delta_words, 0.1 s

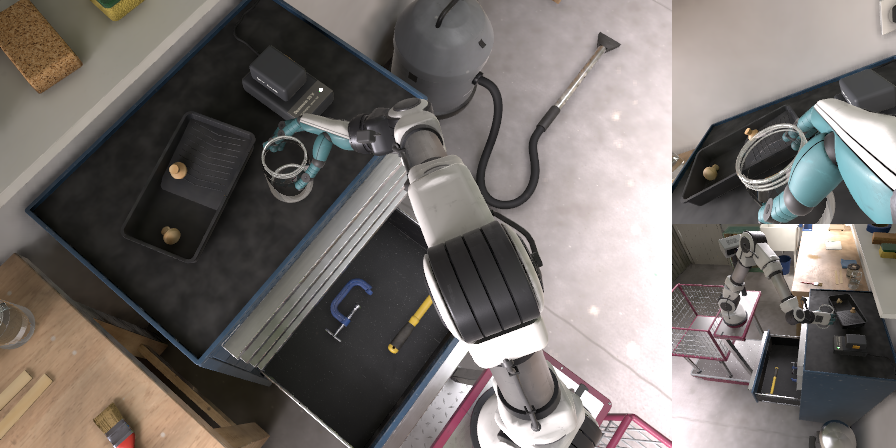R -97 886 410, -67 55 -50, -58 3 82, 80, tips 14 0 125, 20 98 127, 4 92 125, -12 94 121. Camera 1673, -1 95 32, 100 1 0

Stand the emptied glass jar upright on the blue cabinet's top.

R down 15 tipaway 1 close 15t503535498i499486502m501488499r500500500
